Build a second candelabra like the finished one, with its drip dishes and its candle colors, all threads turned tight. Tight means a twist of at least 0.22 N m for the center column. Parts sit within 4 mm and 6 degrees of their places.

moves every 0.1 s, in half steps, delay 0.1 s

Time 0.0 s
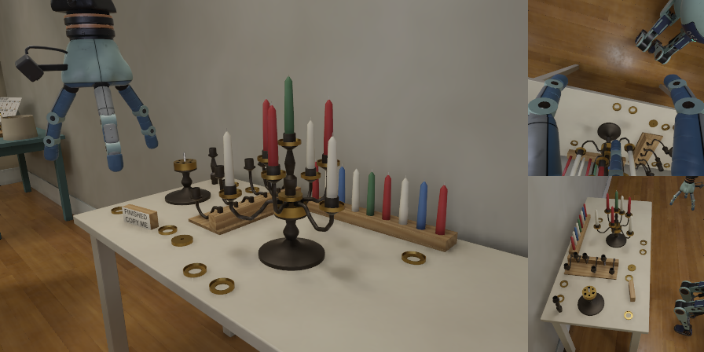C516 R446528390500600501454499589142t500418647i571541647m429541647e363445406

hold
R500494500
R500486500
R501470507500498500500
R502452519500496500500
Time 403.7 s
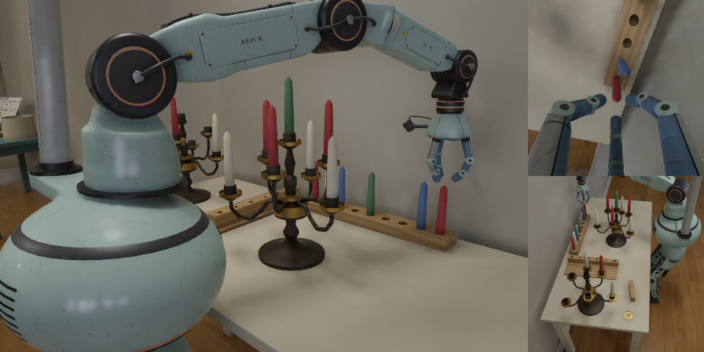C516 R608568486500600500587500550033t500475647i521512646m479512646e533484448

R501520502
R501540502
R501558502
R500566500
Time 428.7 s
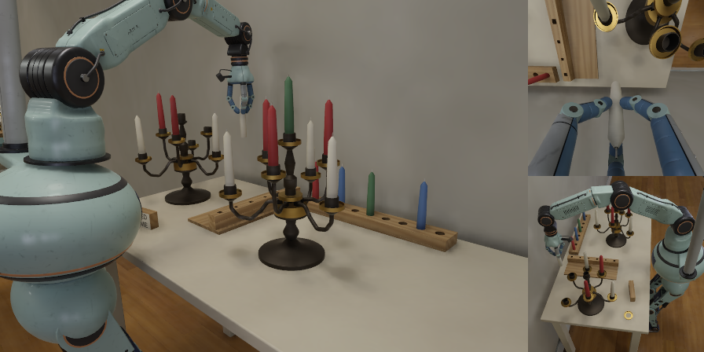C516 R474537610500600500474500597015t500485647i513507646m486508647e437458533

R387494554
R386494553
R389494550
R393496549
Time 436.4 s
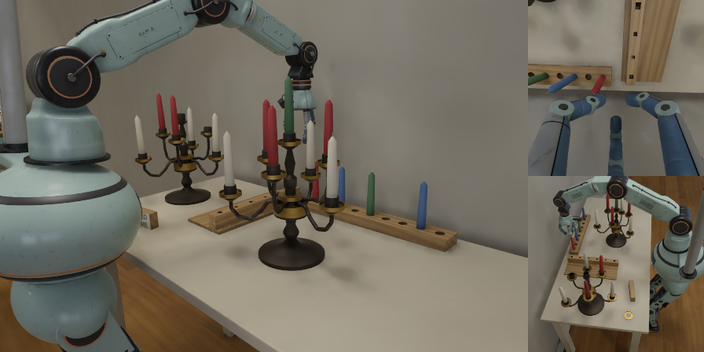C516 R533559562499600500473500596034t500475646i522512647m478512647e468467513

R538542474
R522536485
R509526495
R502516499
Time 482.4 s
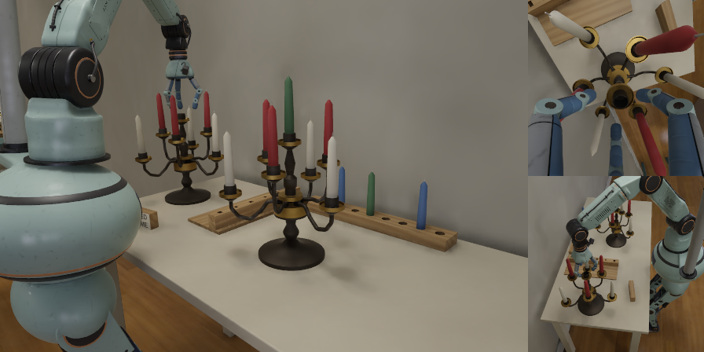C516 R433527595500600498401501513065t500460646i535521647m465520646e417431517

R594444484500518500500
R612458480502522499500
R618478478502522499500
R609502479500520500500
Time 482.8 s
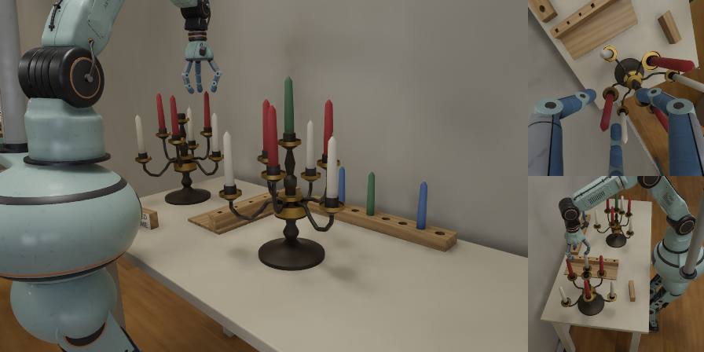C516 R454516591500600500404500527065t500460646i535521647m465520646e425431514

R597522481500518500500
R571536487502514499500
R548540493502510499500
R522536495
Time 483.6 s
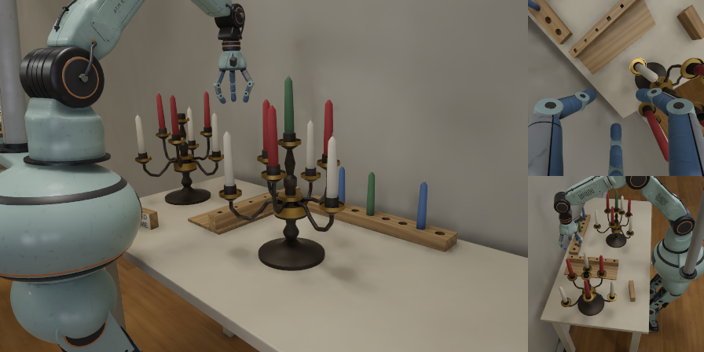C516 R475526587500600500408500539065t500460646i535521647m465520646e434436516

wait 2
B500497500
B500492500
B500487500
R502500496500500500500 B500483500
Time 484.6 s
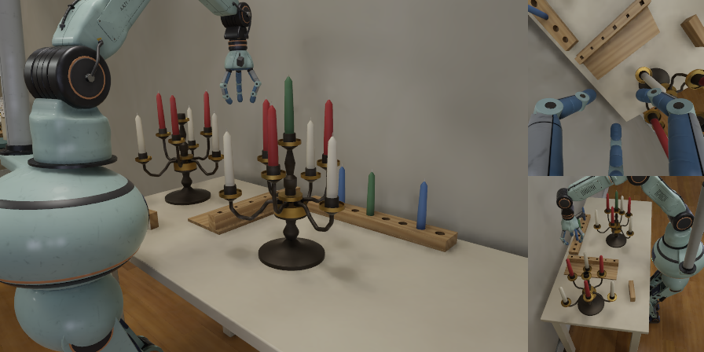C516 R483526579500600500408500540065t500460646i535521647m465520646e443436506

B500466500
B500465500
B500464500
B499463499
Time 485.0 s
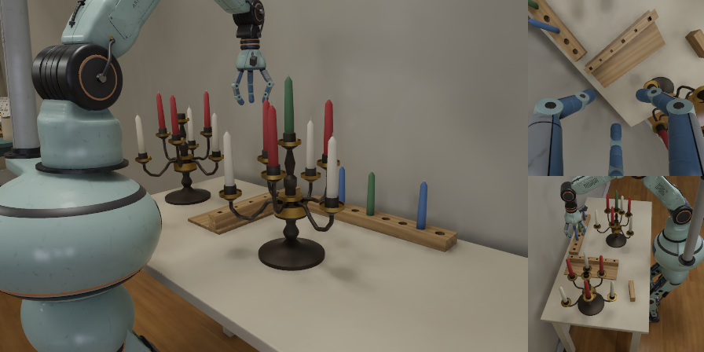C516 R494526568500600500408500540065t500460646i535521647m465520646e453436495

B499463499
B499463499
B500465500
R498500501 B500466500
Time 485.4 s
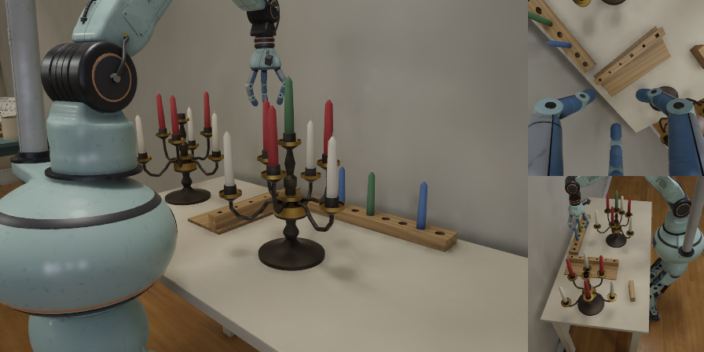C516 R505526555500600500408500540065t500460646i535521647m465520646e464436483

B500468500
B500471499
B500474499
B499477500
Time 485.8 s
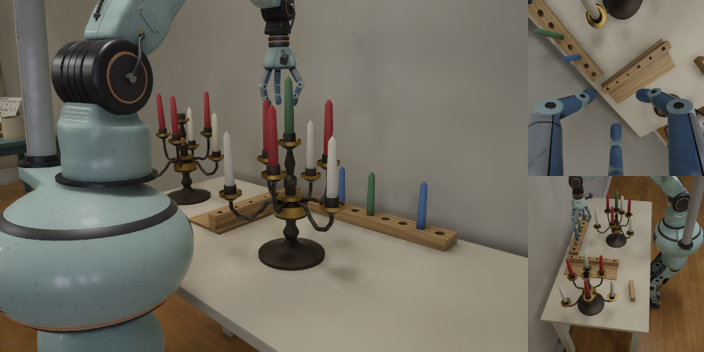C516 R514526545500600500408500540065t500460646i535521647m465520646e473436473

B499482500
B500486500
B500491500
B500496500
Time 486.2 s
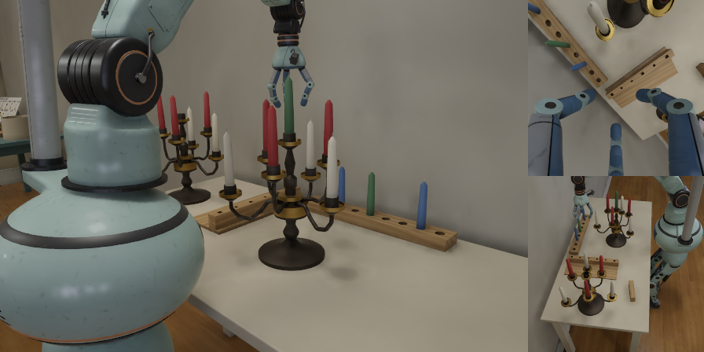C516 R519526539500600500408500540065t500460646i535521647m465520646e477436468

hold
hold
hold
hold
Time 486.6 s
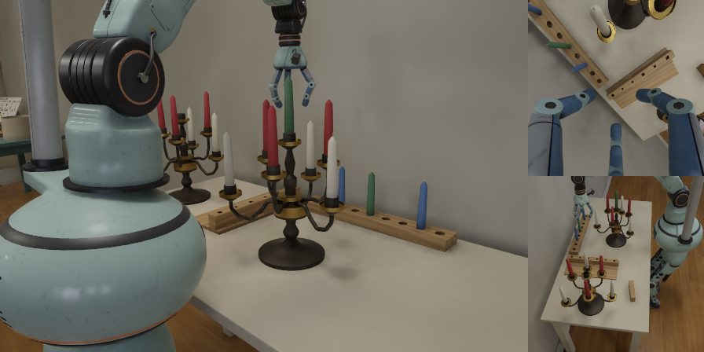C516 R519526539500600500408500540065t500460646i535521647m465520646e478436468

Rt500501500i499499500m501500500
R500492500t500512500i490494500m510494500
R502486499
R513486494t500512500i490494500m510494500
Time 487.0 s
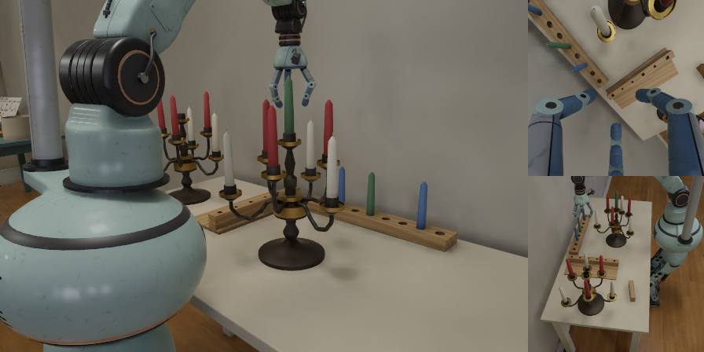C516 R519525539500600500408500540055t500466647i531518647m469518647e477436468

R528492490t500502500i498499500m502499500
R547510485t500505499i493496498m506496498
R568530479t500501500i499499500m501499500
R586552473500498500500t500505499i495497499m505497499
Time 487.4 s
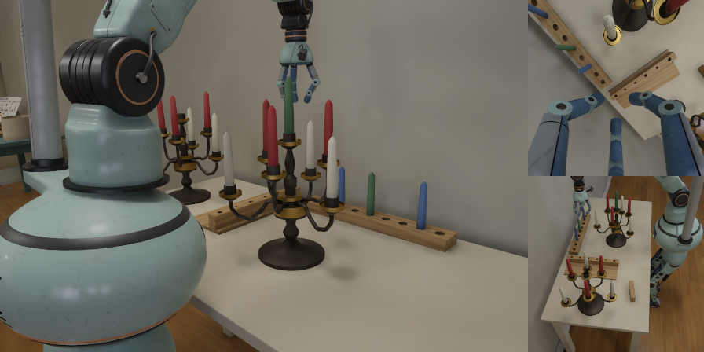C516 R527525537500600500408500540038t500473646i523514646m477513646e482439468

R596568469t500501501i499499501m502499501
R599576467t500502499i497498499m502499499
R602578464t500499501i501501501m499501501
R601578466499498498500i500500501m500500501
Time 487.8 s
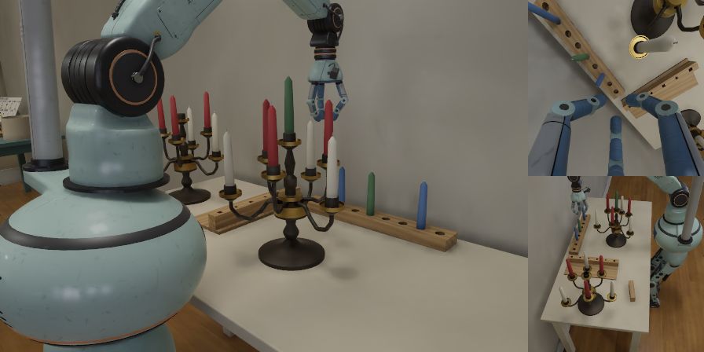C516 R548540530499600500408499539032t500476646i521512646m479512646e495450469

R597578468t500499501
R586576473502498499500
R571574477
R547564485
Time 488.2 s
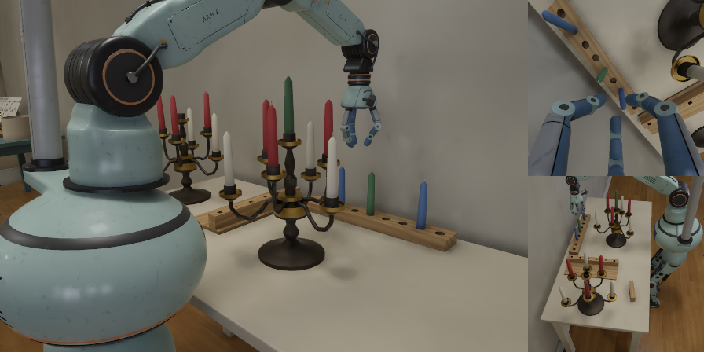C516 R568557523499600500407499538034t500475647i521512647m479512647e508467470

R529554492
R513538497
R503522500
hold
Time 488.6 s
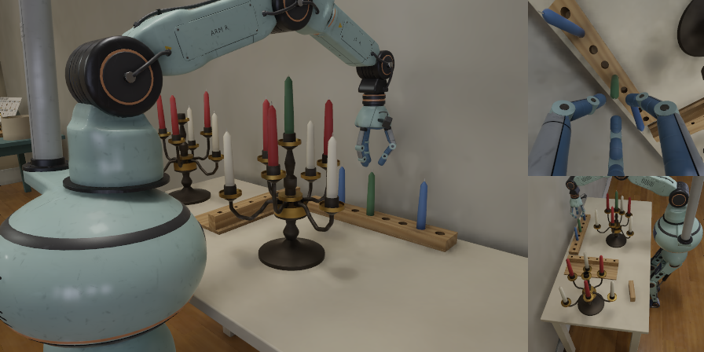C516 R573567522500600500407500538034t500475647i521512647m479512647e511473470

hold
R500500500
hold
R500502500
R500508500
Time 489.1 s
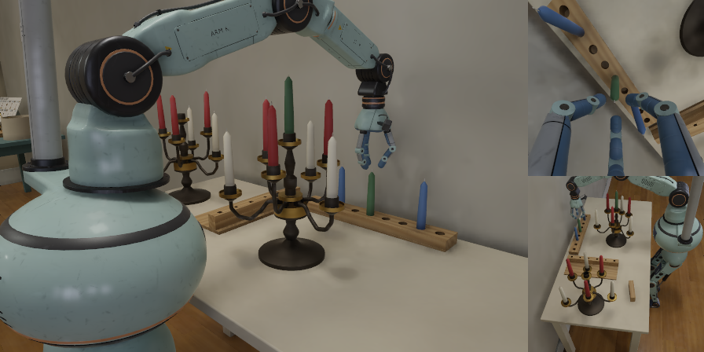C516 R573568522500600500407500538034t500475647i521512647m479512647e511473470

R503520500
R503538500
R503556500
R501568502
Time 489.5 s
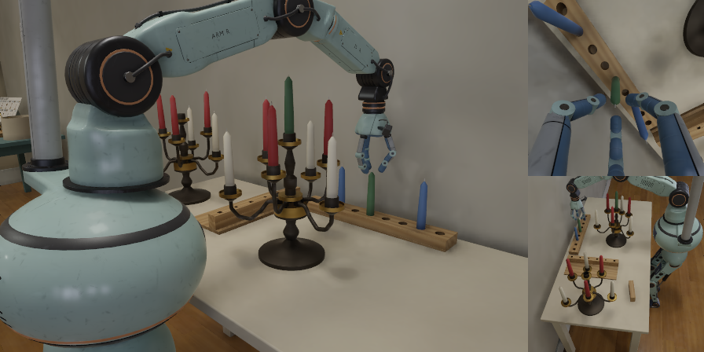C516 R574574522500600500407500538033t500475647i521512647m479512647e512479471

R501566502
R500552500
R500532500
R500514500
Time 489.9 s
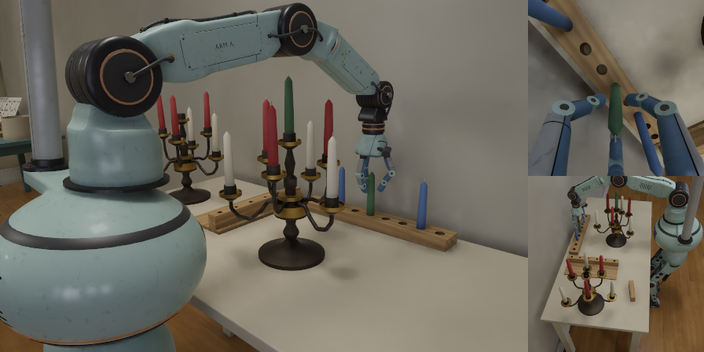C516 R574586522500600500407500538033t500475647i521512647m479512647e514486472

hold
hold
Rt500506500i495497500m505497500
hold
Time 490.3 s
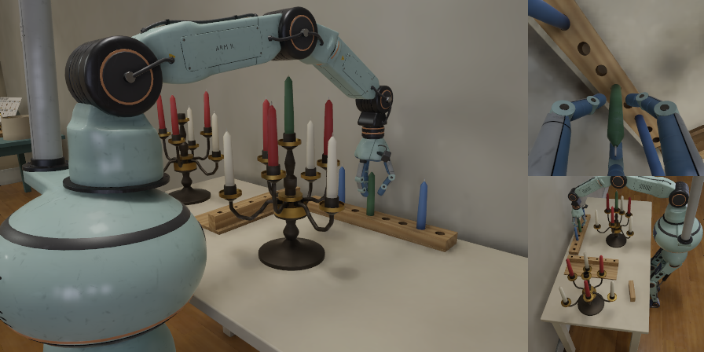C516 R574587522500600500407500538032t500476647i521512647m480512647e514487472

Rt500506500i494497500m505497500
Rt500506500i494497500m505497500
Rt500506500i494497500m505497500
Rt500506499i494497499m505497499
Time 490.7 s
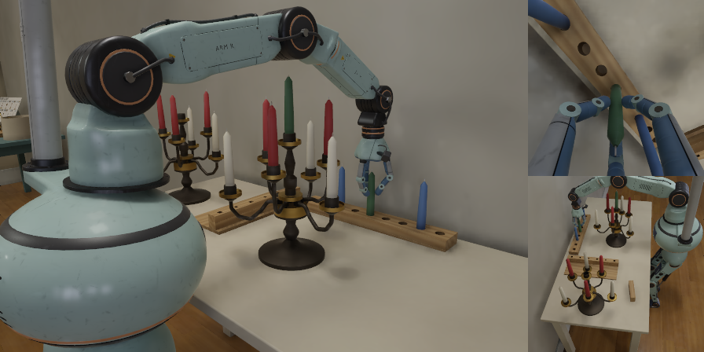C516 R574587522500600500407500538018t500484647i514509648m485508647e514486472

Rt500502499i496498498
Rt500506497i491494495m509495495
R500502500t500510495i487492492m514492492
Rt500512494i485491491m515492491
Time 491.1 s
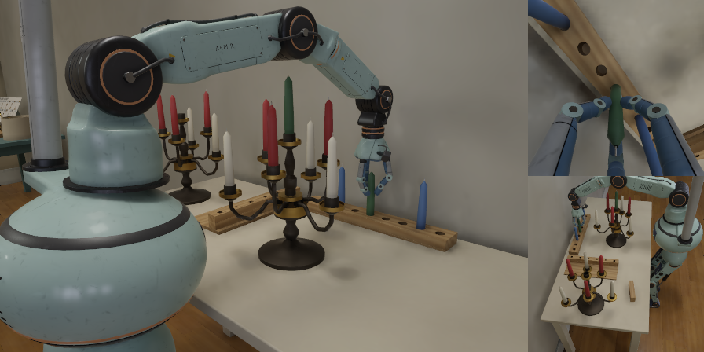C516 R574587522500600500407500538015t500484647i513507647m487508647e514487472

R500496500
R500488500
R500474500
R500460500
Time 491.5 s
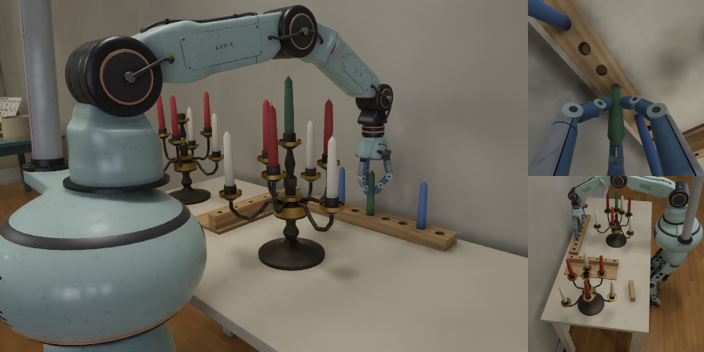C516 R574586522500600500407500538014t500485647i513507647m487508646e514486472

R500452500
R500450500
R500458500i485492492m513491493
R500470500
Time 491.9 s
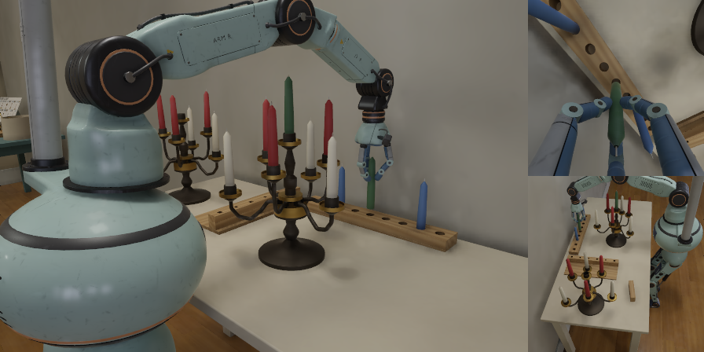C516 R574575522500600500407500538014t500485647i513507647m487508646e512479471

R500484500
hold
R500498500
hold
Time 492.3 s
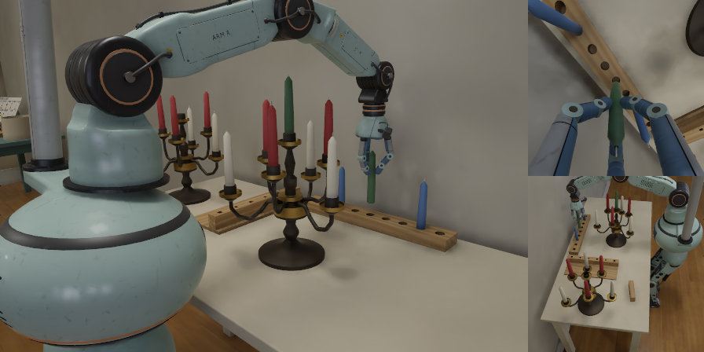C516 R574572522500600500407500538014t500485647i513507647m487508647e512477471

hold
R500492500
R496482501500498500500
R485470504
R472460510500496500500
R453446515500492500500
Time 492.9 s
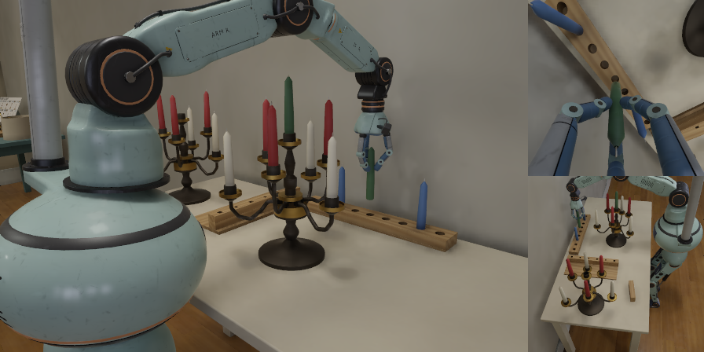C516 R572568523500600500407500537014t500485647i513507647m487508647e509471470

R435438521500488500500
R419434526498486501500
R410436528498484501500
R406438529500484500500
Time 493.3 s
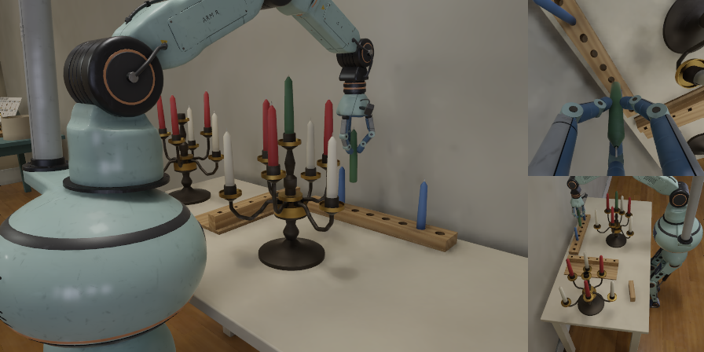C516 R556554527500600500404500528014t500485647i513507647m487508647e499455471

R406438529498484501500
R404436531498484501500
R404440531498484501500
R414456527500486503500
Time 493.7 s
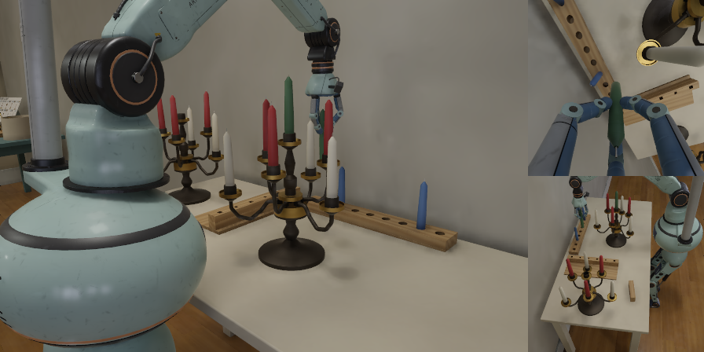C516 R536541534501600500401501516014t500485647i513507647m487508647e486443470

R428476522500488503500
R447498517500492500500
R463514512500494500500
R482522507
